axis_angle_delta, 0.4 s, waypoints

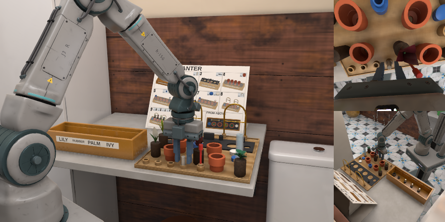R 507 -74 40, 0 0 -100, 27 -96 0, 28. Camera -190 -641 427, 72 65 -25, 67 -75 -2

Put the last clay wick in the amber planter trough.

position: 0.0 0.0 0.4; gripper: 0.0
